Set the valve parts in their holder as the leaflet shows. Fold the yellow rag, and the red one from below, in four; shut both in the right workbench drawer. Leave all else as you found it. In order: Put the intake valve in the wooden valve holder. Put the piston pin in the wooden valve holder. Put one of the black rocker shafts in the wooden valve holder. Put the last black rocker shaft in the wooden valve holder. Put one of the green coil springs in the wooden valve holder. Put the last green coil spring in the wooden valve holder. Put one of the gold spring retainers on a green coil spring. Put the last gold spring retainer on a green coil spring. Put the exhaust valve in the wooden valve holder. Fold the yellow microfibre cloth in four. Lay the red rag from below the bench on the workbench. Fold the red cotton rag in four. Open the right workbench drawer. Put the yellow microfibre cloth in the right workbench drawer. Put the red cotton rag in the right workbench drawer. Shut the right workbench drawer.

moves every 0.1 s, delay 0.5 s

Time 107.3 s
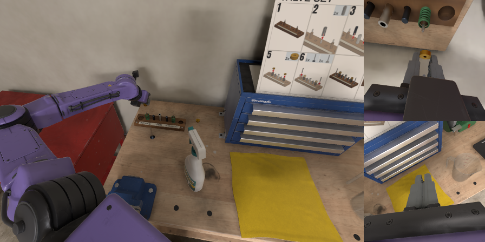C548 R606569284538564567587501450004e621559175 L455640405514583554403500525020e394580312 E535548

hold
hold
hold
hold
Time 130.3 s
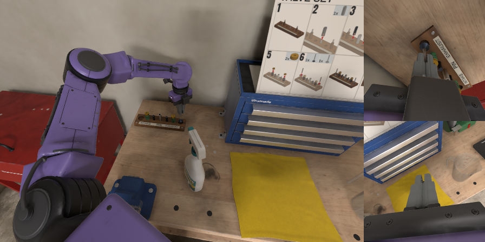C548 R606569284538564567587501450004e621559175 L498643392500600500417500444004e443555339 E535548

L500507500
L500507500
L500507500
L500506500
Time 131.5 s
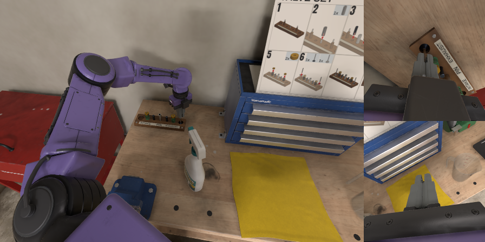C548 R606569284538564567587501450004e621559175 L498649393500600500417500444004e444558340 E535548

hold
hold
hold
L500490500
L499480500
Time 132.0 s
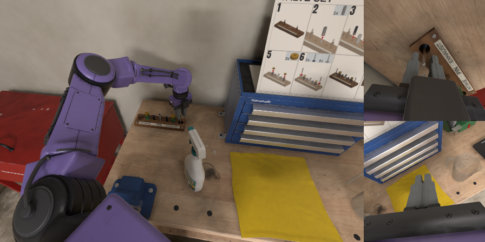C548 R606569284538564567587501450004e621559175 L498649393500600500417500444022e444558340 E535548

L499465499
L499455497499499499505
L498451493498496498500
L496452487497493496511e478483491
L494457480495489494500
L492461474493486492509
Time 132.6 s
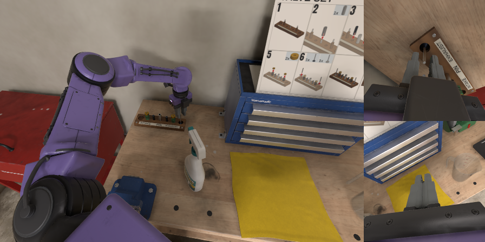C548 R606569283538564567587500450004e621559175 L498646393500600500417500444022e443555339 E535548

L490464471492484491500
L490465469492482490508
L490465469492482489500
L490465468491482490509
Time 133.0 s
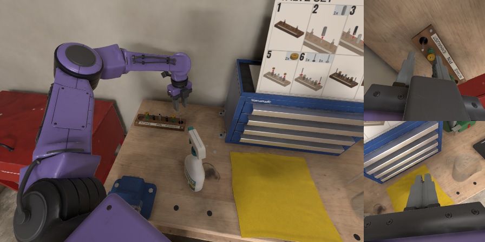C548 R606569284538564567587501450004e620559175 L497630390503600498420502440035e436549336 E535548

L490465468491483490500
L491465469491483490508
L491465469492483490500e461523481
L491464469492483490509e463534483
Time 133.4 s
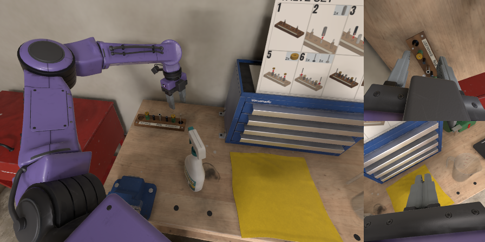C548 R606569284538564567587501450004e621559175 L495618381515599493433504426052e423547330 E535548

L492464469491483490500e467541485
L493463470492483490500e473542486
L498462470493486492500e482532490
L504461470495491495500e491518495
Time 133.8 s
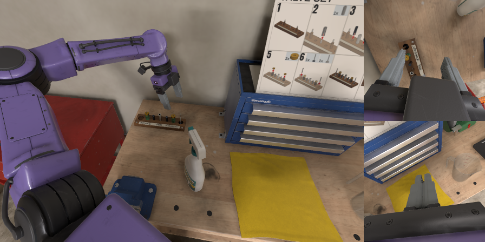C548 R606569284538564567587501450004e621559175 L491606371528595488449505414069e410550323 E535548

L509463472497495498500
L512467475
L512474481
L509481486
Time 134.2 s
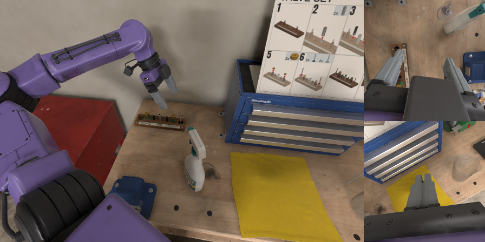C548 R606569284538564567587501450004e621559175 L489594361541590487467502406078e400563318 E535548

L505489492
hold
hold
hold
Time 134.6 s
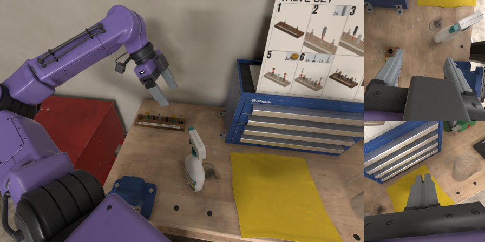C548 R606569284538564567587500450004e621559175 L491584353545588488473500404078e399564318 E535548

hold
hold
Re498495496
Re496491495
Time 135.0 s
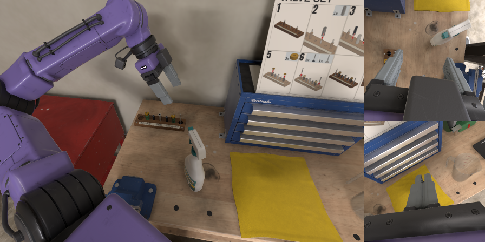C548 R606569284538564567587501450004e621559175 L493579349545589487473500404078e400561318 E535548

Re494487493
Re494487494
Re493485492
Re493485493
R500500500e492484493
R499500500e492484493
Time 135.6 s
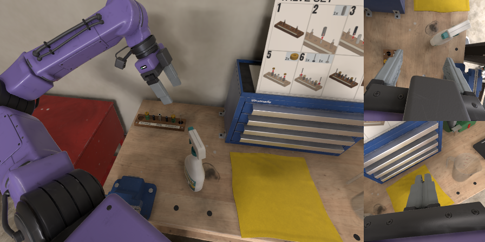C548 R606569284538564567587501450004e620558174 L493579349545588487473500404078e400561318 E535548

Re490482492
Re490483492
hold
hold
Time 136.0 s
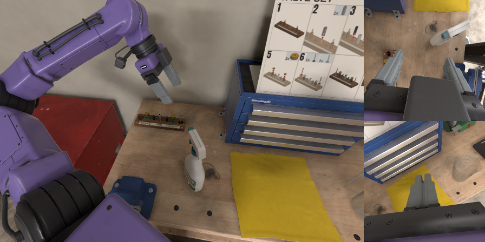C548 R606569284538564567587500450004e617552171 L493579349545588487473500404078e400561318 E535548

hold
hold
hold
B500500504
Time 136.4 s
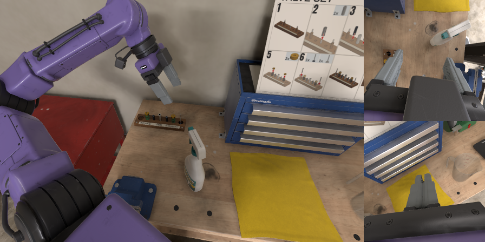C548 R606569284538564567587500450004e615548170 L493579349545588487473500404078e400561318 E535548

B500500511
B500500520
B500500528
B500500535
R499500501 B500500542
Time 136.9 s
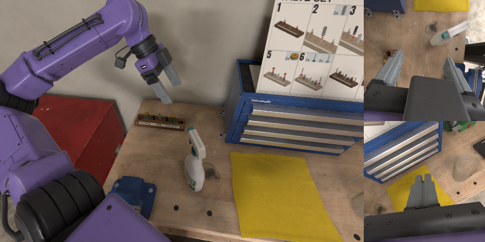C548 R606569284538564567587500450004e614547169 L493579349545588487473500404078e400561318 E535548

L499500500 B500500549
B500500556
B500500563
R499499501 L498500500 B500500568
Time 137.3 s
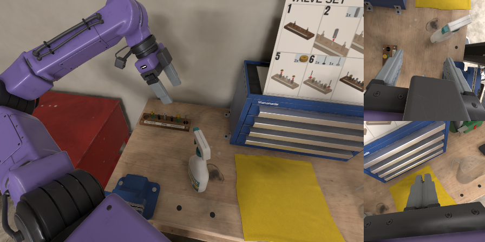C548 R606569284538564567587500450004e614547169 L493579349545588487473500404078e400561319 E535548

B500500573
B500500577
R499500500500499500500 B500500580
B500500583
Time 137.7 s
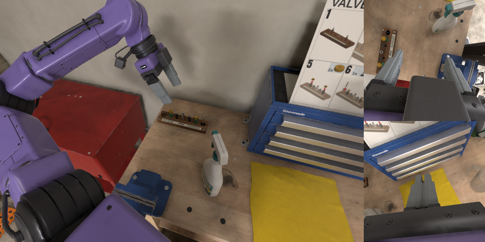C548 R606569284538564567587500450004e615546172 L493579349545588487473500404078e398561316 E535548

B500500585
B500500587
B500500588
B500500588
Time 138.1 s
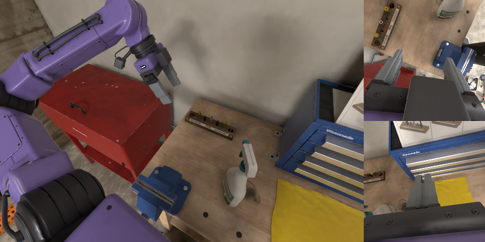C548 R606569284538564567587500450004e615546173 L493579349545588487473500404078e397561315 E535548

B500500587
B501500585
B501500583
B500500579
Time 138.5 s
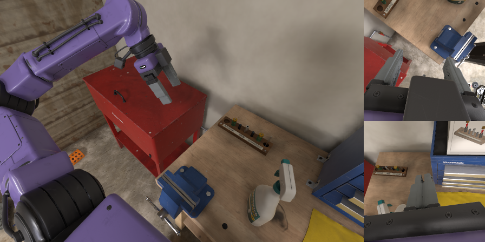C548 R606569284537564567587500451004e616546173 L493579349545588487473500404078e397561315 E535548

B500500575
R500499499 B500500571
L500499499 B500500566
B500500560
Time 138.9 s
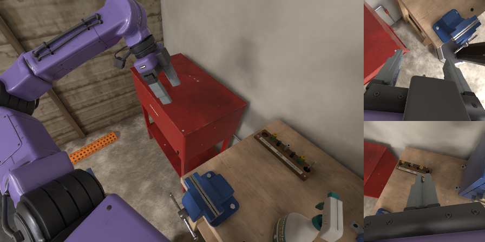C548 R606569284537564567587500451004e614546169 L493579349545588487473500404078e400561318 E535548

B500500553
R501500499 B500500546
L501500500 B500500539
B500500532
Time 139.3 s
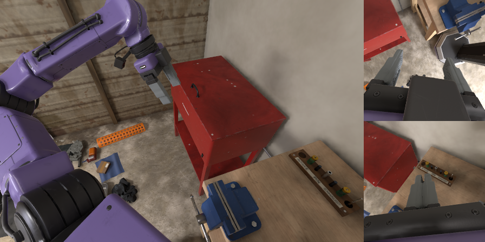C548 R606569284537564567587500451004e615546172 L493579349545588487473500404078e398561316 E535548

L501500500 B500500524
R501500499 B500500516
R501500498500501500500 L502500500 B500500508
hold
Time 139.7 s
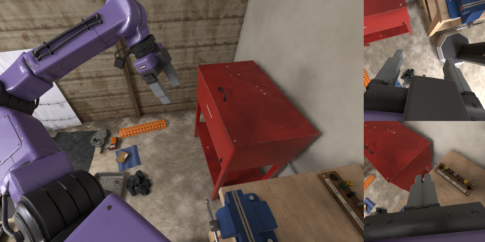C548 R606568284537564567587500451004e614546169 L493579349545588487473500404078e400561318 E535548

hold
hold
hold
hold
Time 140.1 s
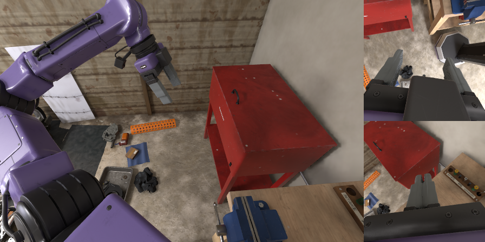C548 R606568284537564567587500451004e614547169 L493579349545588487473500404078e400561318 E535548

E491499
E468499
E437497
E403496
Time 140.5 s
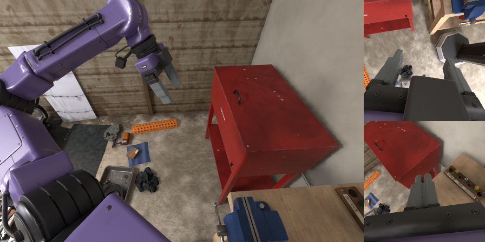C548 R606569283538564567587500450004e614547169 L493579350545588487473500404078e400561318 E535548

E374495
E354494
E345494
E347494
E360494
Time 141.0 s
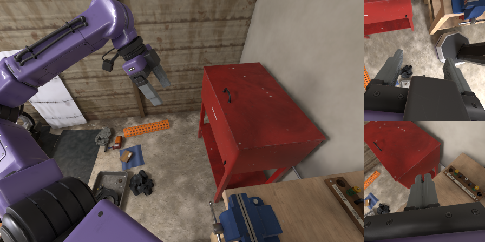C548 R600569294531564570591500459004e620547181 L481579348546588492483500401078e392561308 E529548

E384495
E416496
hold
hold
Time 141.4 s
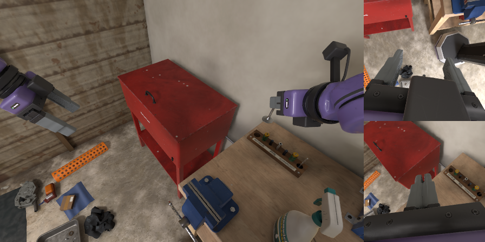C547 R550569337489564576599500514004e627547252 L421579320543588518538500408078e367561238 E497546

hold
hold
hold
hold
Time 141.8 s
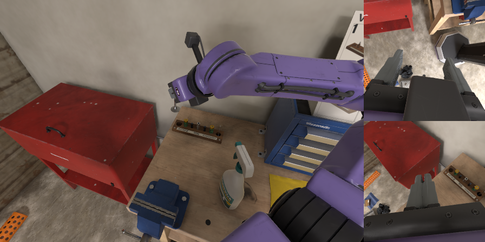C545 R485570347450564558576500565004e595548316 L385580264527588538582500442078e382562166 E465545

hold
R499506504500503500500e497500503
R498513510500507500500e492500507
R497522517500512500500e486498511
R496529523500517500500e479496515
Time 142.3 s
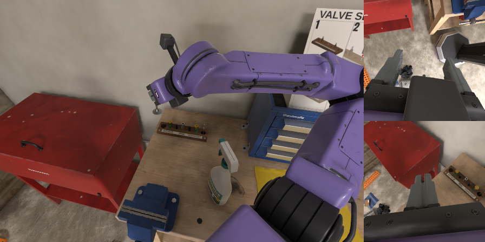C545 R480570346448564556573500568004e591548320 L383580258525588539584500446078e385562160 E462545

R495534526500519500500e474494517
R495536527500520500500e470490516
R495536527501520500500
R496536527501520500500
R495537526501520500500
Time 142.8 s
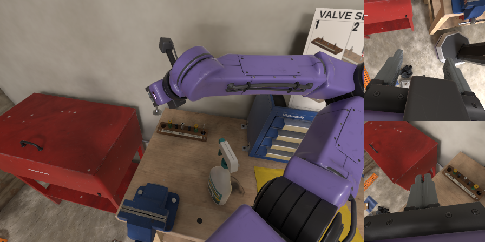C545 R479573349451564559577500563004e589547322 L383580258525588539584500446078e385562160 E462545

R496537526500521500500
R496537526500521500500
R496536526500521500500
R496536526500520500500
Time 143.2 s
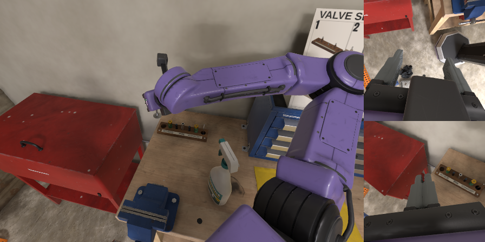C545 R477585358466565568589500545004e580545327 L383580258525588539584500446078e385562160 E462545

R496535525500520500500
R497533523500518500500
R497528520500516500500
R498522515500512500500
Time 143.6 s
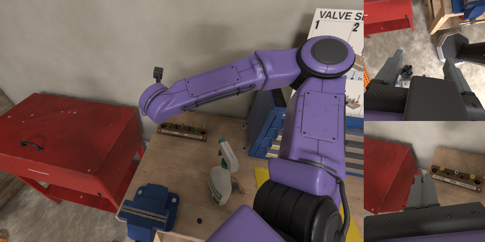C545 R476598368485564575598500520004e562538331 L383580258525588539584500446078e385562160 E462545

R499516511500509500500
hold
hold
R500501500
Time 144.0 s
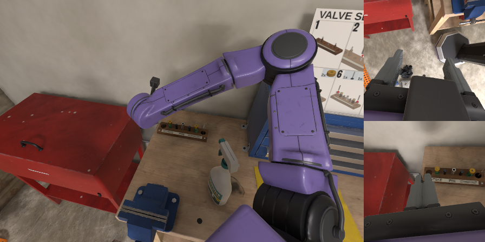C545 R474609375500564576600500500004e551537333 L383580258525588539584500446078e385562160 E462545

hold
hold
hold
R500503505
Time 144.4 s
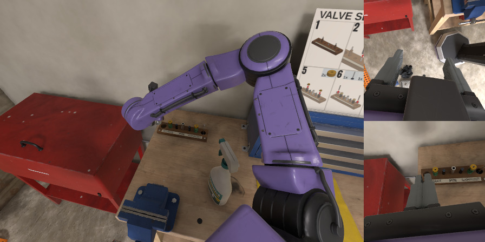C545 R474615379509564576599500488004e543539334 L383580258525588539584500446078e386562160 E462545

R501508511
R502514519
R502519525
R502522529e497519509
R502523530e497520509
R503523530e497520508
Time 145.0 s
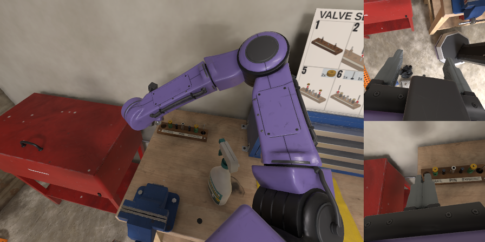C545 R474615380509564576599500488004e542539334 L383580258526588539584500446078e385562160 E462545

R503524530e495519507
R503524529e494518506
R502525528e493519506
R502527523e491520506
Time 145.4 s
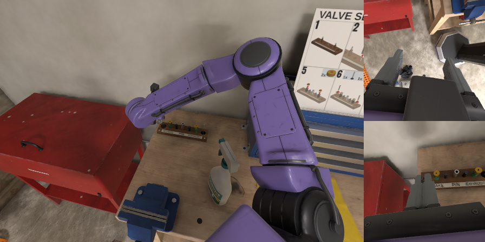C545 R474621387510565576599500487004e541543336 L383580258525588539584500446078e385562160 E462545

R501530518e490520505
R501530512501500500500e490519504
R500528508
R500522504
